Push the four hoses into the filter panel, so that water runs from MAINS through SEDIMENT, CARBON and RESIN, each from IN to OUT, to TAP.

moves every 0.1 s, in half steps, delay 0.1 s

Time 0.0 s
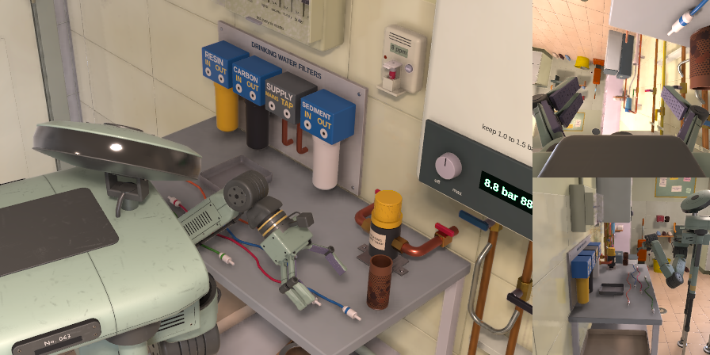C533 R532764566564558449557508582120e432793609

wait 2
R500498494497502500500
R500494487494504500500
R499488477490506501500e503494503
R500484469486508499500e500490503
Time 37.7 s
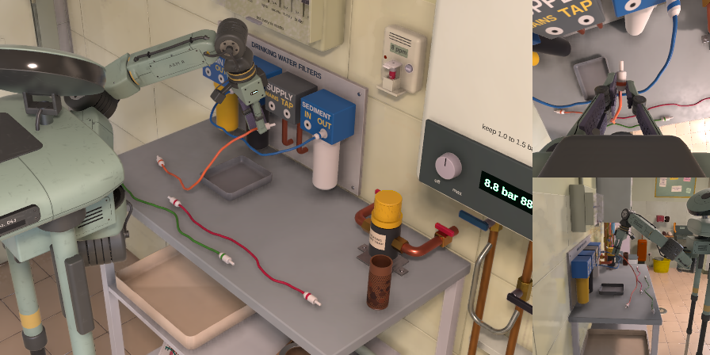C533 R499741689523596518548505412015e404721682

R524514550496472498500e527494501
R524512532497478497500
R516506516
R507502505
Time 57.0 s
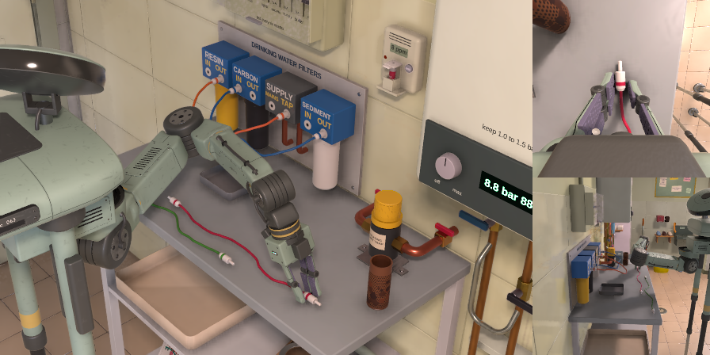C533 R524792597529595488424515437016e458742680

hold
hold
hold
hold
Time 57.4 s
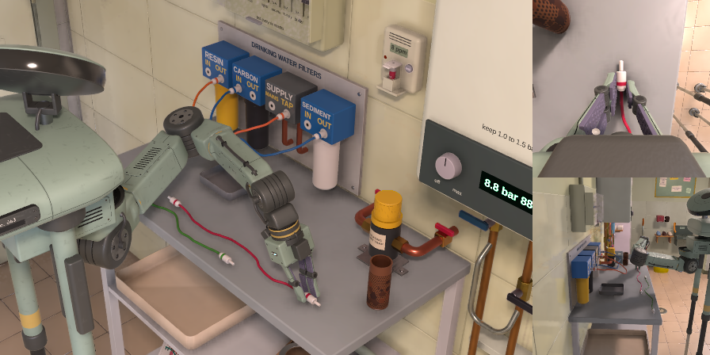C533 R524792597529595488424515436015e458742680

hold
R496480508500498500500e488484502
R489458517500494500500
R474446535500484500500
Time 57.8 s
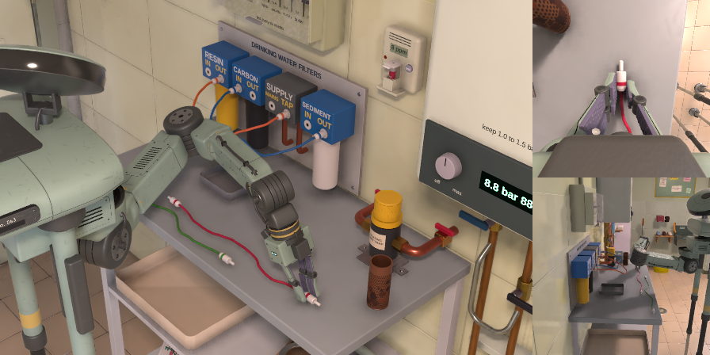C533 R524791597529595488425515436015e457741680

R461448554499476498500
R456446572499468498500e417476526
R457444579499464498500e413474521
R462440582499460498500e415474514
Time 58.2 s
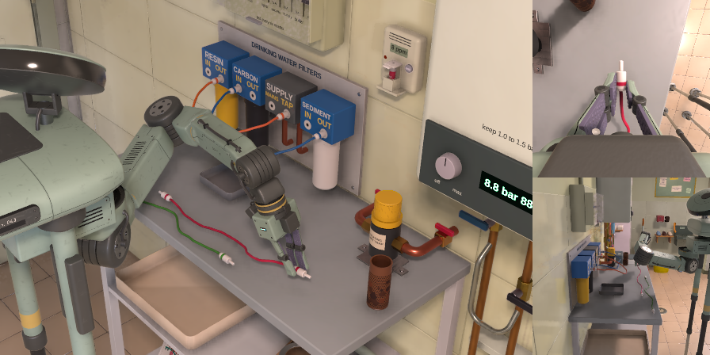C533 R517780608532594492436515425015e445737684

R470440583497460500500e422480511
R480438585498460501500e434476503
R489436583498460501500e446472498
R496436579497462500500e455470493
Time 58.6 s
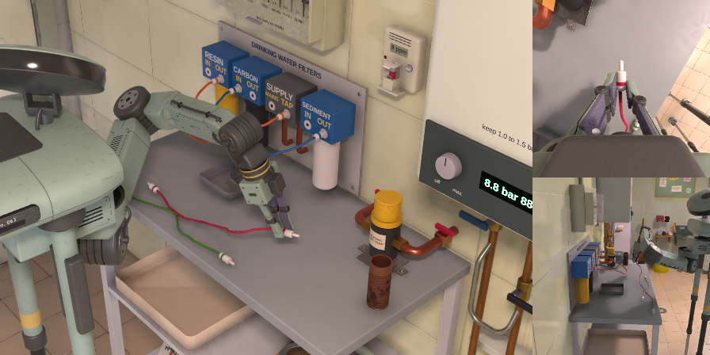C533 R511767625534594500459514410015e428732687

R502434577497462500500
R509432579497460500500
R515430579499460498500
R516436575499462498500
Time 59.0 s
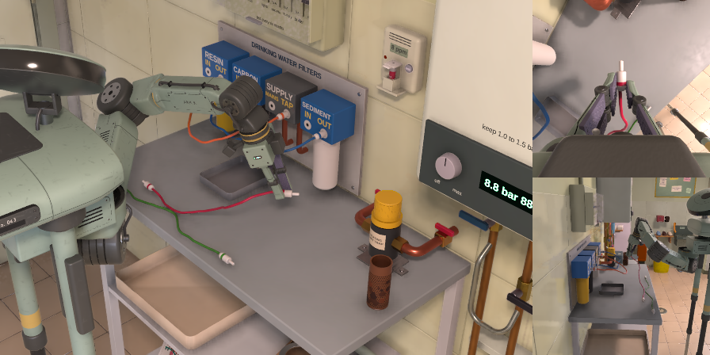C533 R511753642533594507486512402015e421726685

R515442574497462497500
R512450576496462498500e491468484
R511456578496460498500
R505468574496460498500
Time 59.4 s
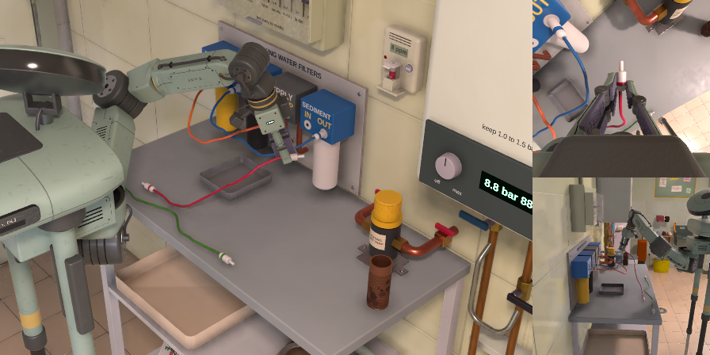C533 R514740658531594513514509401015e420719682

R500482571494462500500
R494498570493462501500
R489514567493462501500e484498500
R492530565493462501500
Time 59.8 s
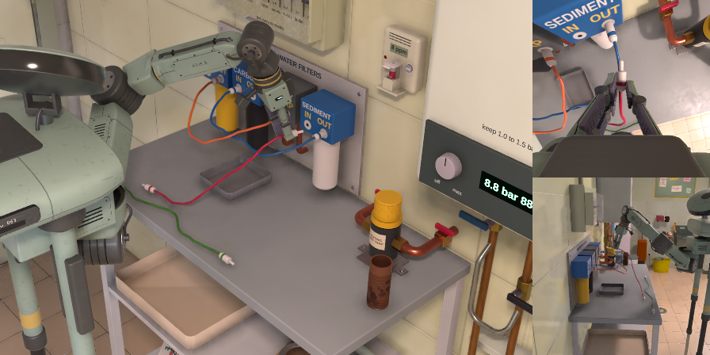C533 R515736673527595516541504409015e419717681

R499536558493466501500
R514532548494472500500
R521522534497480500500
R516510518500488500500
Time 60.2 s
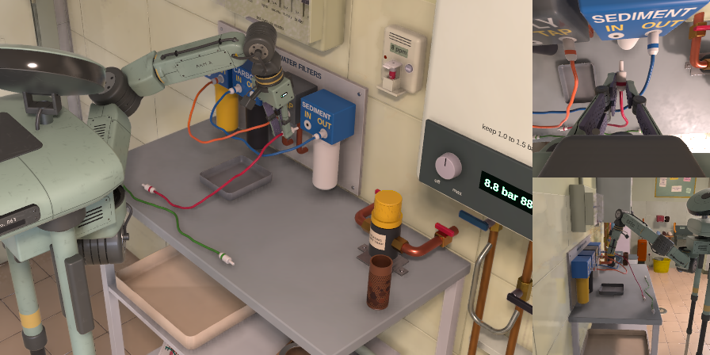C533 R515743685522596517562500421015e418718682

hold
R500500500
hold
hold
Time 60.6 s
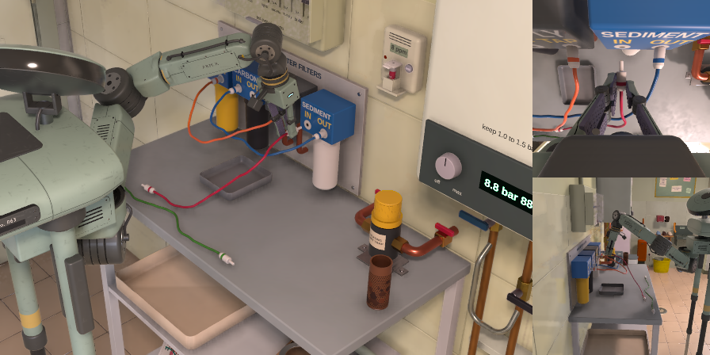C533 R517744687521596518566500425015e420719682

hold
hold
R512498508
R523498517498500501500
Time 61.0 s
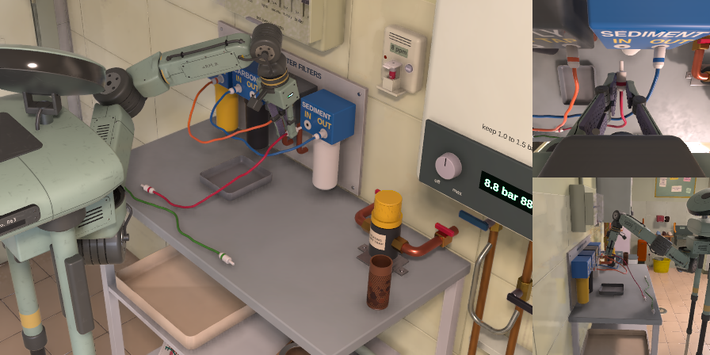C533 R517744688521596518566500425015e420719682

R524500519e523496496
R519500516e516498497
R519498516503498497500e517512504
R523502517503498495500e522526510
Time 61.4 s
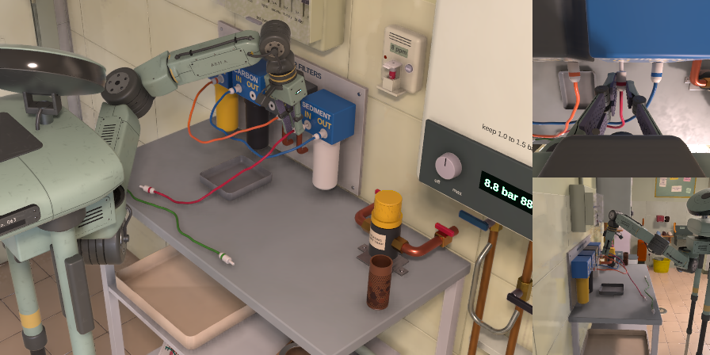C533 R521744691520596518566500425015e424718681

R528504524505500493500e521522509
R529504525505500493500
R528504524
hold
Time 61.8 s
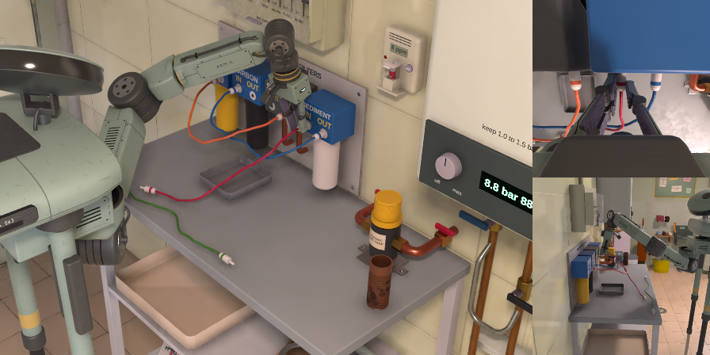C533 R524744693520596518566500425015e429722683

hold
R509502508502500496500
R500500500500500500500
R497500497
hold
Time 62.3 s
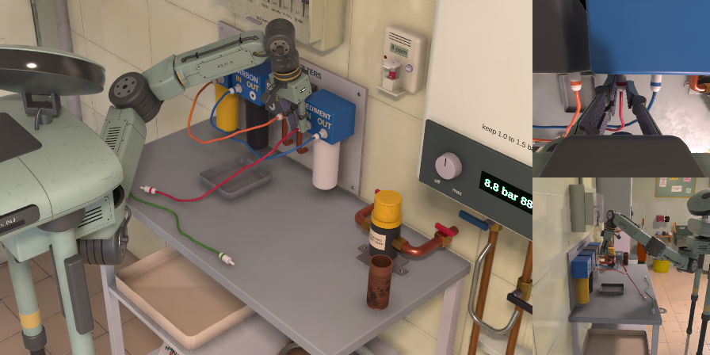C533 R524744693520596518566500425015e429722683

hold
R499500498498500501510
R499500498498500501506
hold
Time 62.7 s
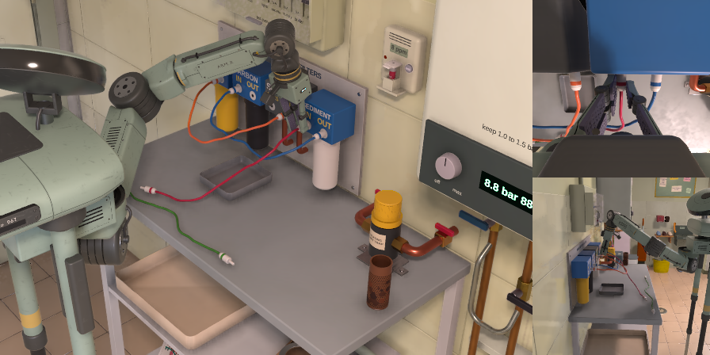C533 R523744693520596518566500425016e429722683

hold
hold
hold
R489478493500498497535
R478460487500496497500
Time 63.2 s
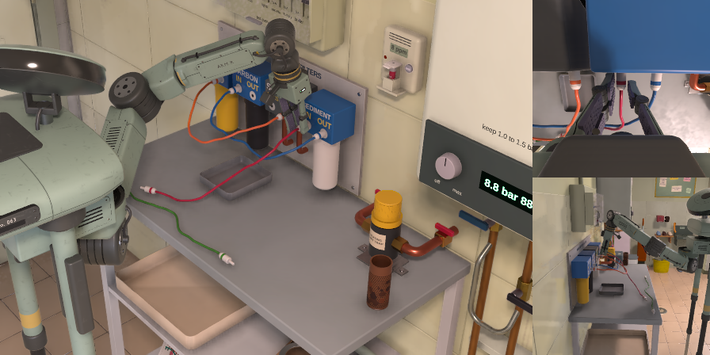C533 R523744693520596518566500425021e429722683

R461460485499490496500e465478493
R451480489500482494500
R435494495499472493500
R428502495498468491500
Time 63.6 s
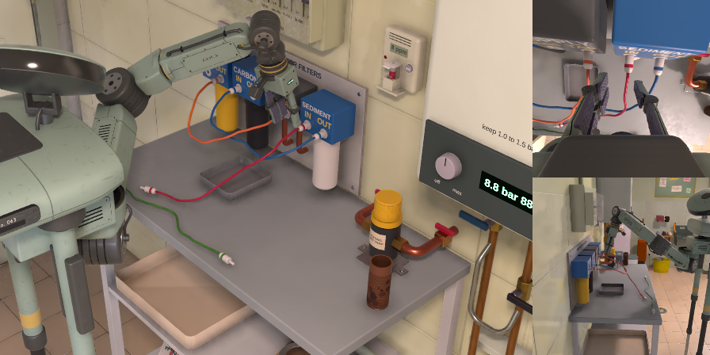C533 R515737690522595520573498432046e422718682

R421508496497462490500
R424512496496462493500e421502493
R425514498496462495500e427498488
R428516498496462495500e433500486
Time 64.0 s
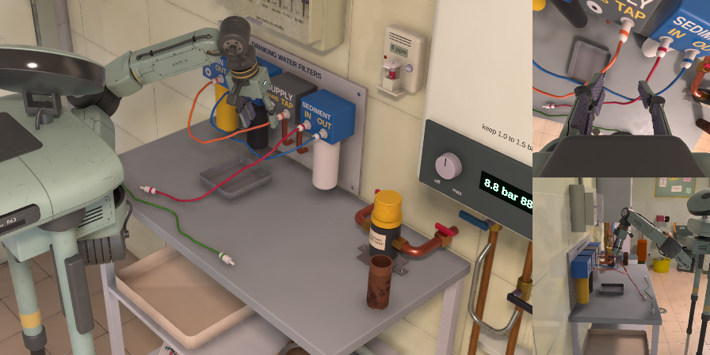C533 R498739690522594525588491454056e405720682

R431518498496460495500
R432522500496460495500
R433522499497462497500
R435522500497462497500
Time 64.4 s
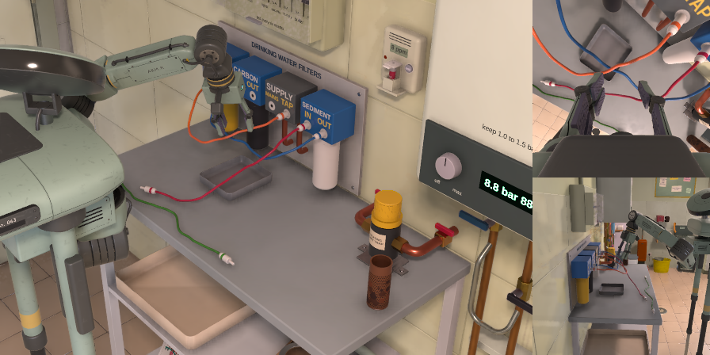C533 R484743689519594529597486481056e391720679

R436522502497462497500
R436524502497460497500
R439526502497460497500e455512483
R439526505496460498500e457514484
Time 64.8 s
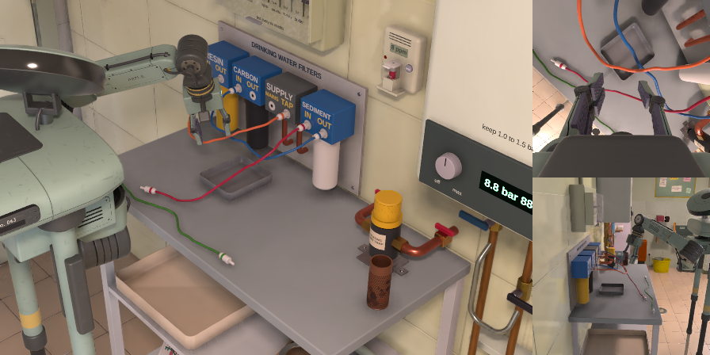C533 R470748690513594532598483509056e379722675

R438528508494460500500
R441528508494460500500
R447528511493462501500
R448528513491462502500
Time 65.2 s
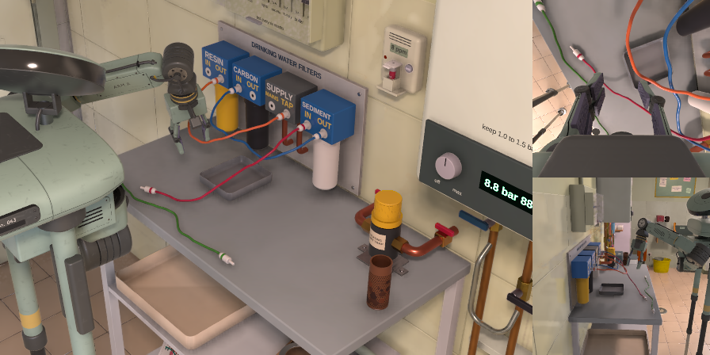C533 R458753691505595531591483537056e370725671

R449530517493462504500
R452530517491462505500
R457530518490462506500e487494488
R460532521488462508500e494490490
